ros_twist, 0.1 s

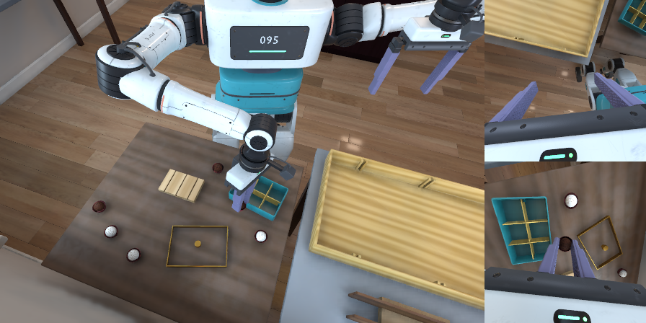R 485 -82 86, 16 -15 -98, 72 -66 21, 27. L 280 329 309, 0 0 -100, 0 -100 0, 128. Base. Camera 774 -105 735, -55 4 -84, 4 100 2

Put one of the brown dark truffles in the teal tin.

right_twist: {linear: {x: -0.027, y: 0.204, z: 0.005}, angular: {x: -0.08, y: -0.10, z: 0.43}}
right_gripper: {position: 0.025}
left_twist: {linear: {x: 0.000, y: 0.000, z: 0.000}, angular: {x: 0.00, y: 0.00, z: 0.00}}
left_gripper: {position: 0.128}
cmd_vel: {linear: {x: 0.000, y: 0.000}, angular: {z: 0.00}}
